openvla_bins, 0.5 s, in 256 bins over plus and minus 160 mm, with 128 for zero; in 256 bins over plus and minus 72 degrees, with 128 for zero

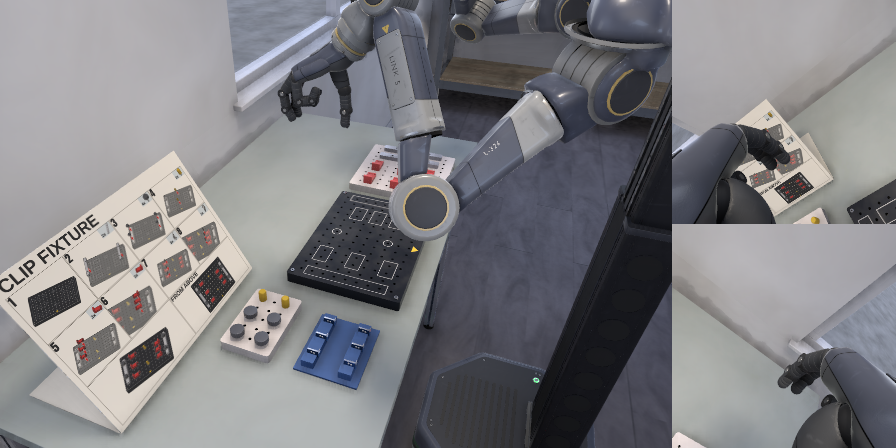R 94 -478 1134, -1 81 59, -94 -21 28, 77, tips 15 0 124, 24 90 125, 6 94 125, -10 40 66, -21 39 60. L -29 -186 849, -1 81 59, 94 21 -28, 77, tips 15 0 124, 24 -90 125, 6 -94 125, -10 -40 66, -21 -39 60. Base. Camera 709, 1 -81 -59

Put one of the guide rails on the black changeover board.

128 128 128 128 128 128 93 128 143 128 128 115 128 128 113 128 128 128 128 128 128 128 128 128 128 128 128 128 100 128 114 128 128 139 128 128 142 128 128 128 128 128 128 128 128 128 128
